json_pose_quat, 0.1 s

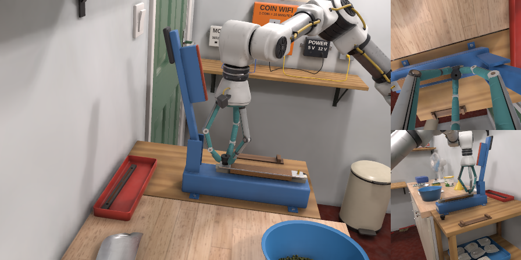R 590 175 95, 0 0 -100, 81 -58 -1, 19, tips 0 -16 199, 14 8 199, -14 7 199. Camera 439 1080 545, 23 -89 -39, -96 -28 8
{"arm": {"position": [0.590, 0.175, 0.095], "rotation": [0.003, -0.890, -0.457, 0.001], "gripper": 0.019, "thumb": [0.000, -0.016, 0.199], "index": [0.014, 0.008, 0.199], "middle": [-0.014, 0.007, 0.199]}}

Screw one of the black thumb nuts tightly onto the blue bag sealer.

{"arm": {"position": [0.591, 0.175, 0.095], "rotation": [0.004, -0.987, -0.159, 0.000], "gripper": 0.005, "thumb": [0.000, -0.010, 0.197], "index": [0.004, 0.005, 0.196], "middle": [-0.004, 0.003, 0.196]}}
